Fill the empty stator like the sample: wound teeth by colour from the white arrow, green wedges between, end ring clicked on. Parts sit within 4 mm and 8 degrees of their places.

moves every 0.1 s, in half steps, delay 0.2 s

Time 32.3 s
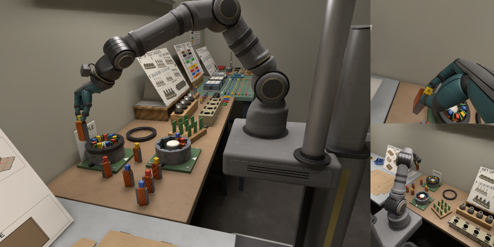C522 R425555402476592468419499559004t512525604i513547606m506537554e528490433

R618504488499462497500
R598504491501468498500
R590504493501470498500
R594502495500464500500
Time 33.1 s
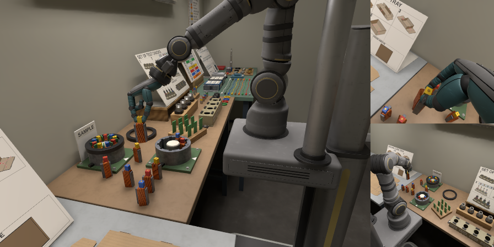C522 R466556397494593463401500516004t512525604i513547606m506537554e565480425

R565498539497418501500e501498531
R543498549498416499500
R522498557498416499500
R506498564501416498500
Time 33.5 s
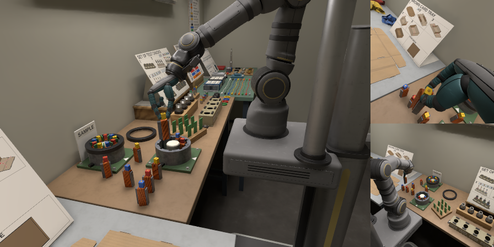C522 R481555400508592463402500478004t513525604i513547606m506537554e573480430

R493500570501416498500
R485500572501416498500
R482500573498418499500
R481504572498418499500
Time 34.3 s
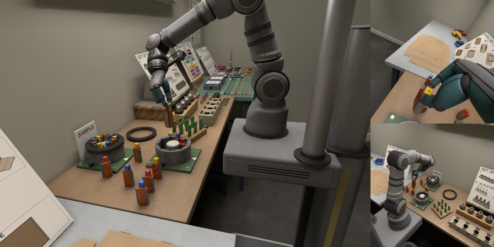C522 R482556423536592485462500407004t513525604i513547606m506537554e541483436

R497578512
R501564505
R501538503
hold
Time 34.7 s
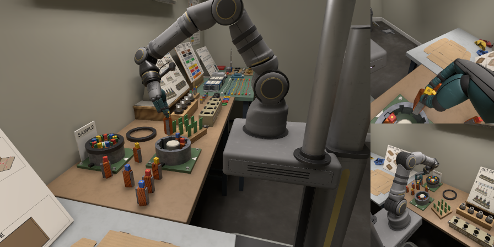C522 R480568429538592495487500401004t513525604i513547606m506537554e528490439

hold
R500498500
hold
hold
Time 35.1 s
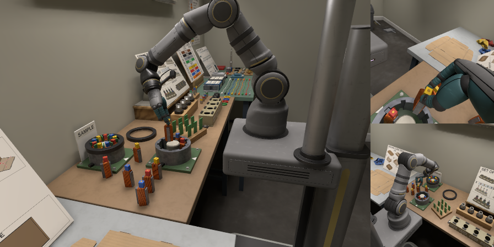C522 R480572429538592495487500401004t513525604i513547606m506537554e527491439

hold
hold
R500498500
hold
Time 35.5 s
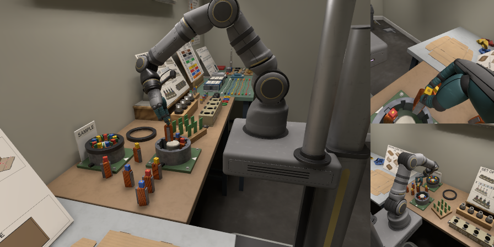C522 R480572429538592495487500401004t513525604i513547606m506537554e528490439

hold
R501510498498506499500
R503524495497512501500
R505538496
R504544498
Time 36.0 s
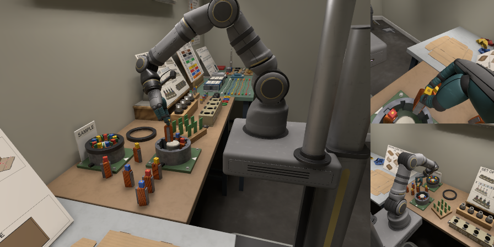C522 R480574428538592493485499401004t513525604i513547606m506537554e527491439

R502546501
R499550502
R499558502
R500564500
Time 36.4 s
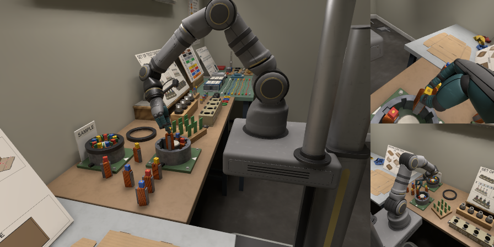C522 R481580428538592492482499402004t513525604i513547606m506537554e526492440

R502560501
R502548501
R501528503
hold
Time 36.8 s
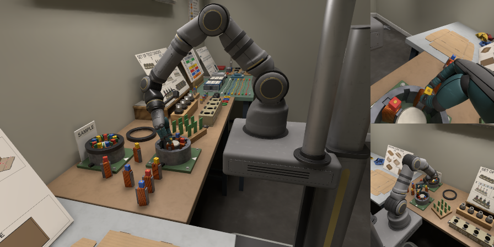C522 R481591428538592492482499402004t513525604i513547606m506537554e521496441

hold
hold
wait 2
Re502500513
R500500500t502508498i502491497m500501499e504500521
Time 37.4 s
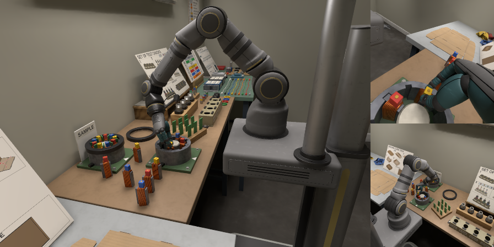C522 R481593428538592492482499402004t513525604i513547606m506537554e519498442

R500498500t501503499i501497499m500500499e505500519
R500494500t500499500i500501500m500499500
R499474497500502500500i499501500m500499501
R498452492500506500500t499498500i499502500
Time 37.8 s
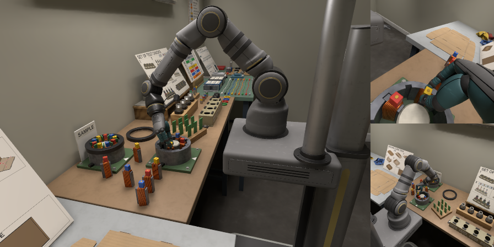C522 R481593428538592492482499402005t513524604i514547606m506537553e520497444

R488436465500520504500t500498500i500502500
R479436434502538508500t500495500i499507500m500500501
R469454403505558512500t500490500i499514499m500500503
R464474388507570516500t500493500m500500503
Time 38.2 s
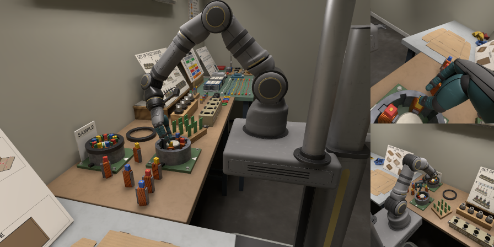C522 R480586425536593490476499403008t513522604i513549606m506537554e523494443

R466490389509578517500t500497500
R469496398511580516500t500501500i500503500m499500505
R475500413515580514500m499500505
R478500427515580514500
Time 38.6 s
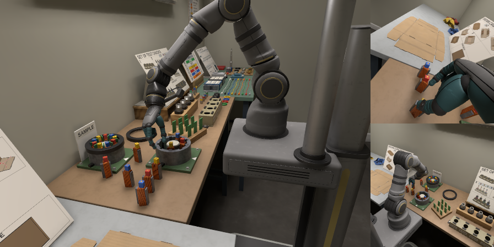C522 R473581407522596483441499419022t513515604i512562605m506537557e534487437

R482500443514570511500m500500502
R487500455512560507500i500499500
R489500463511550504500
R491500469510544503500
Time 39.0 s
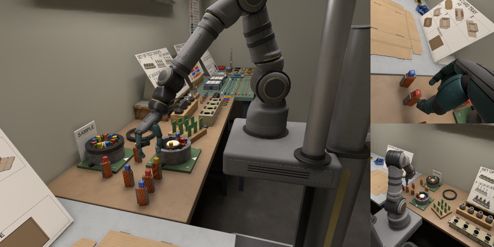C522 R469582394509598485412500452021t513516604i512563605m505536562e542483431

R491498472509536505500
R492498474507530504500
R493498477506528501500
R492498479506526501500
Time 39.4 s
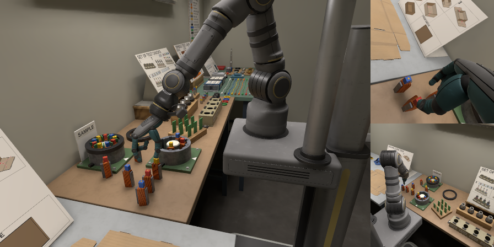C522 R468582389503599489403501475020t513516604i512562605m505536562e545482424

R492498482506526501500e530516422
R489500475508534502500e537530401
R486506464512550500500e550562360
R484516456513556501500e552586345
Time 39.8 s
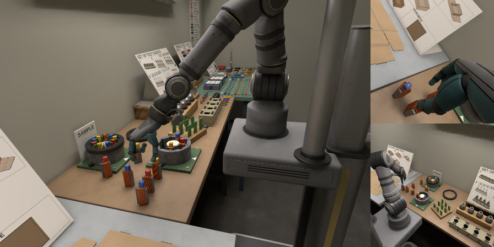C522 R466582386502600492401501490020t513516604i512562605m505536562e549484411

R487532460512546503500e537588371
R492540474508530502500e513566419
R496534491e500538461
hold
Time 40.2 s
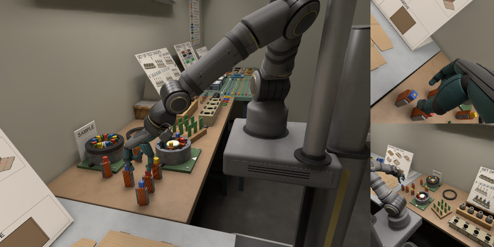C522 R464586379500600499402500518020t513516604i512562605m505536562e556495389

hold
hold
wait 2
Re488486516
Re479476527
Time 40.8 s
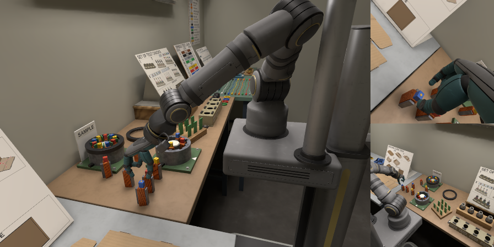C522 R464589378500600500402500521020t513516604i512562605m505536562e556500384

Re474470536
Re473472538
Re473476538
Re473478538
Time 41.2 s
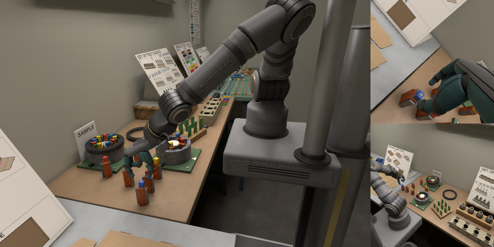C522 R464589379500600500402500522020t513516604i512562605m505536562e553497388

Re472478539
Re469480540
Re468482542
R500506504t500505500i500495500e473490530
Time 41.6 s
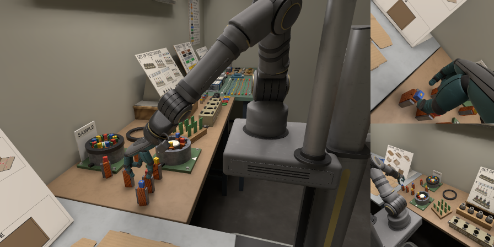C522 R464589378500600500402500521020t513516604i512562605m505536562e548492396

R500522504e479502508
R500534504i500495500e485512486
R501540503t500504500i500495500
R501530503t500504500i500495500
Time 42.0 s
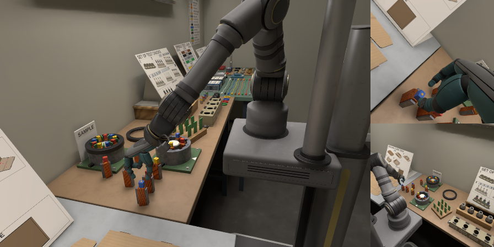C522 R464591379500600500402500521015t513520604i513559605m505536562e544491399

R501518503t500504500i500495500
Rt500504500i501495500
Rt500504500i501494500
Rt500504500i501494500
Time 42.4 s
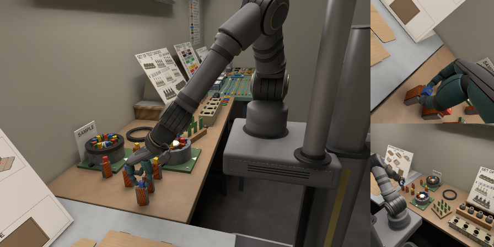C522 R464596379500600500402500521007t513525604i513553606m505536562e543494395

Rt500504500i500499500
Rt500503499i500496498
Rt500506498i501492497m500500499
R499496502t501510497i502488496m500500497
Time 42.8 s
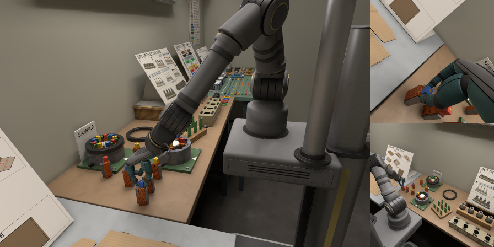C522 R464596379500600500402500521004t513527605i513551606m505536562e543494395

R499492502
R499478502t501511496m500500497
R499458502m500500497
R501432503
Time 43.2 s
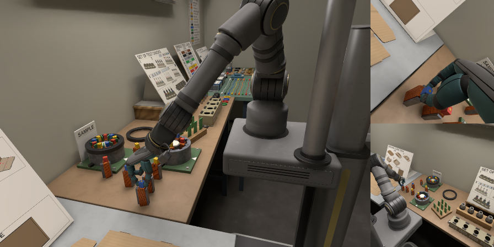C522 R464595379500600500402500521003t513527605i514549605m505536559e543494395

R501408503i501489496m500500497
R500392504500496500500
R500382507500488500500
R504396514500472500500m500500498
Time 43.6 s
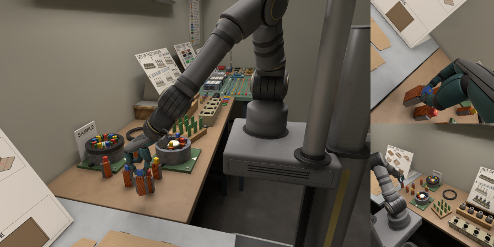C522 R464582379500600500402500521003t513527604i513549605m505537556e546488405

R508422521500452500500
R513456529498436499500
R513480533498428499500t501510497m500501498
R513492533500428500500
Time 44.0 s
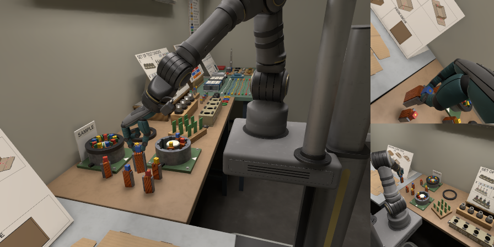C522 R465569381500600500400500504003t513527604i513549605m505537554e550483415

R511496532500432500500
R511496529502436501500
R512498530500434500500
R512498530499430502500
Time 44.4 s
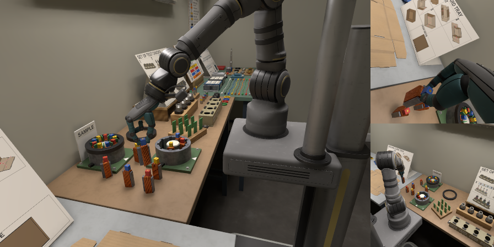C522 R467567386501600500407501464003t513527604i513549605m505538553e552481425

R512498530497424501500
R512496530496422502500
R512496530499420502500
R513496533499420502500
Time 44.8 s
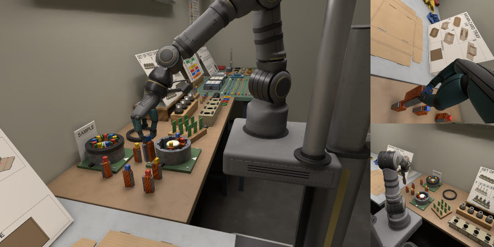C522 R470567391501600500428501431003t513527604i513549605m505538553e552480427

R515498534499418502500
R514498536500420500500
R514498536500420500500
R515498537500420500500
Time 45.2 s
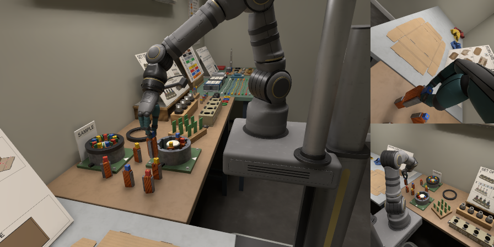C522 R472567396500600500466500406003t513527604i513549605m505538553e547482427

R520498544498420499500
R526500557500422500500
R536500581500426500500
R547498609500436500500
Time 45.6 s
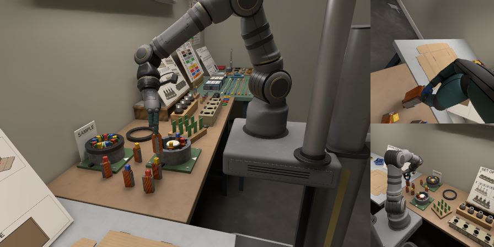C522 R475567402500600500512500401003t513527604i513549605m505538553e539484427

R557506624501448498500
R558520627501462498500
R547538602501474498500
R530552567
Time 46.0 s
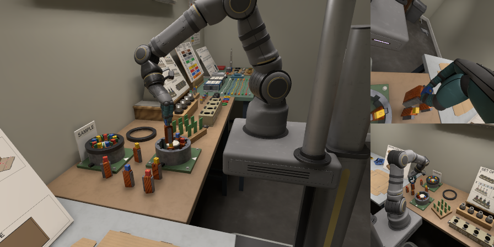C522 R482568419500600499546500411003t513527604i513549605m505538553e536485430

R516548532501492498500
R506530513
hold
hold
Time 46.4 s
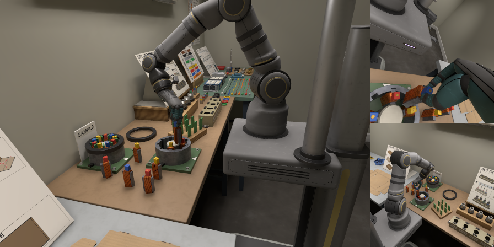C522 R487575430500600499554499416003t513527604i513549605m505538553e534486433

hold
R500500500500502500500
R500504500497504498500
R498510499493508496500
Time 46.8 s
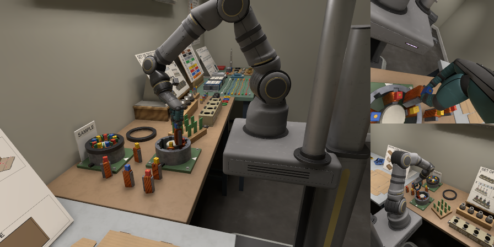C522 R488576431501600500554499416003t513527604i513549605m505538553e533487433

R497520501
R499528502
R500540500
R500548500
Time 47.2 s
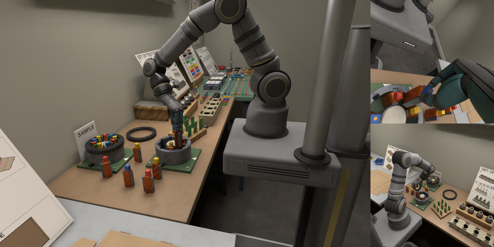C522 R487579430502600497551496414003t513527604i513549605m505538553e531488433

R500554500
R501556503
R501548503e473522495
R501536503
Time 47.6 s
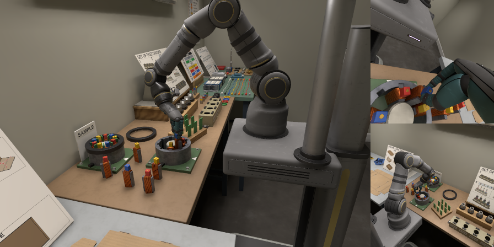C522 R488588430502600497551496414003t513527604i513549605m505538553e526491434

R499520502
hold
hold
hold
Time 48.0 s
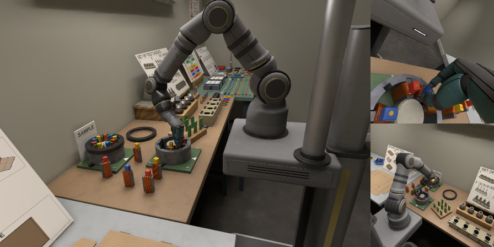C522 R488593430502600497551496414003t513527604i513549605m505538553e523493433

Rt500505499i501494498
R500494500t500501500i500499500
R500476500498502499500t500499500i500501500
R496456500498506499500t500499500i500502500
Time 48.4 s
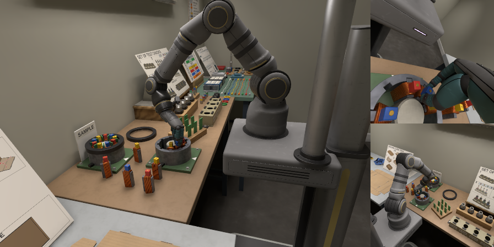C522 R488593430502600497551496414004t513527604i513549605m505538553e523493433

R481440496500522500500t500498500i500502500
R465438493502542501500t500497500i499503500
R450454487502560501500t500491500i499510500m500499504
R439474485500572500500i500510500
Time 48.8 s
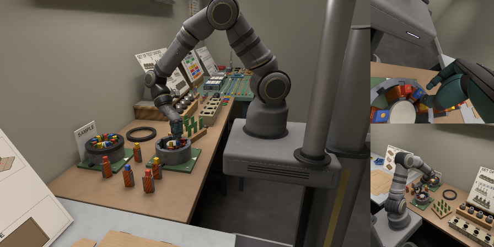C522 R486586430502600496546496411007t513525604i513551606m505538553e526491433

R436490483500576500500m500499507
R434498482500578500500m500500505
R434500482502578501500m500500505
R434500482502580501500
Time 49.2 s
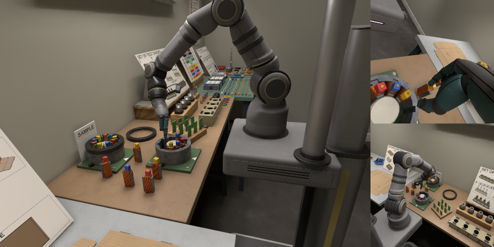C522 R476582427501600497507497400019t513517604i513561606m505536558e529489433

R430498482502580501500m500500502
R425498481500580500500
R414498477500578500500e495502474
R401500474503578499500
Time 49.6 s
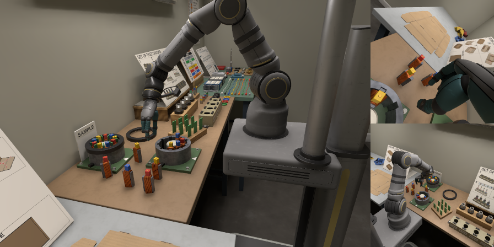C522 R465582424500600498462498408020t513516604i513562606m505536562e531488432

R386500470503578499500
R372500464503578499500
R371506463502572501500
R380516467502562501500
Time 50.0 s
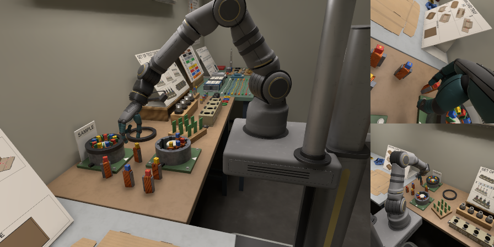C522 R448582420500600499425500434020t513516604i513562606m505536562e529489427

R414534477501544503500
R448546486501526503500
R477538496
R491522499
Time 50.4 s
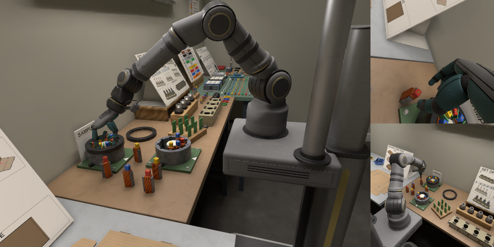C522 R430585414500600499407500462020t513516604i513562606m505536562e520497419

R497506501500502500500
hold
R502498501500500500500
hold
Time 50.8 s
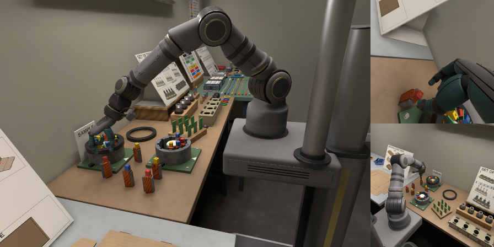C522 R428589414500600500406500465020t513516604i513562606m505536562e517500418

hold
hold
R499516502t500505500i500494500
R499530502500498500500
R499540502i500494499
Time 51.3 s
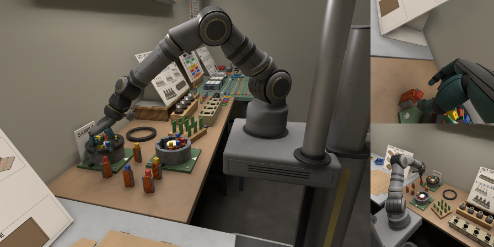C522 R428589414500600500406500465020t513516604i513562606m505536562e517500418

R499538502t500504500i500494499
R501524503t500504500i500495500
R502512501
Rt500504500i500496500
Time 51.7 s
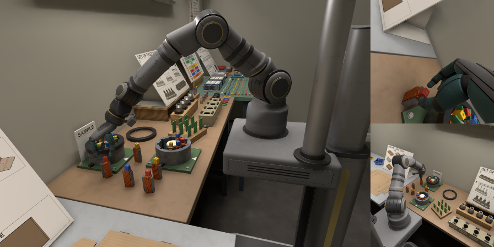C522 R428594414500600500407500465012t513521604i513555605m505536562e515502419

Rt500504500i500495500
Rt500504500i501495500
Rt500502500i500500499
Rt500503499i501495498
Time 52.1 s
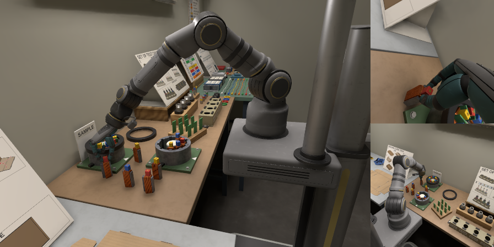C522 R428596414500600500407500465005t513526605i513550606m505536562e514503420

Rt501508498i501491497m500500498
R499494502t501510496i502488496m500500497
R499486502t501510497
R499470502t501511497m500500497
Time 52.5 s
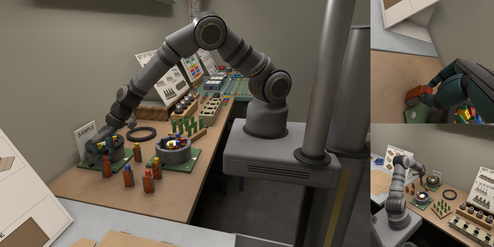C522 R428596414500600500407500464004t513527604i513549605m505536562e514503420

R501448503
R502424501m500500497e529474482
R502404501e536470482
R504392505500498500500e538468487
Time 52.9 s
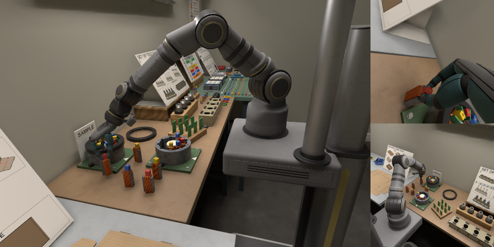C522 R428592414500600500407500464003t513527604i514549605m505537558e516502419

R507390516500492500500m500500498
R521406547500476500500
R535432583500460500500
R549460615500450500500m500500498
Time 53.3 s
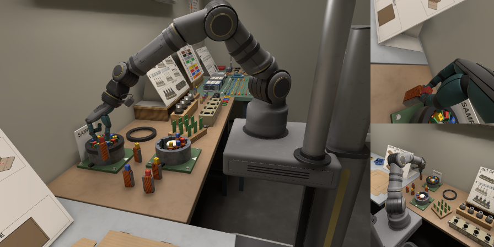C522 R428576414500600500407500463003t513527604i514549605m505537556e522496417

R555480630500452500500
R558492630500462500500
R556498621500476500500e500498544
R546500599500486500500m500501499
